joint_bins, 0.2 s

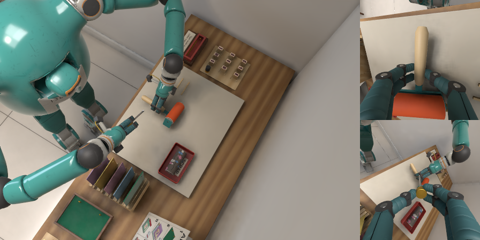R joints 79 43 -48 100 108 -69 -7, 416 57 257, -16 71 -68, 31 69 65, 10, tips 0 -14 144, 12 14 146, -12 13 146. L joints 37 72 -35 119 85 -70 -31, 392 235 60, 10 -38 -92, -20 90 -39, 15, tips 0 16 145, 12 -16 146, -12 -17 146. Torso joints 482. Base. Camera 740 -150 1412, -17 28 -94, 72 69 7

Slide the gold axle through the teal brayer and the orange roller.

134 120 123 110 130 127 147 0 128 128 128 128 128 128 128 128 128 107 136 144 123 152 150 101 1 128 128 128 128 128 128 128 128 128 128 128 128 128
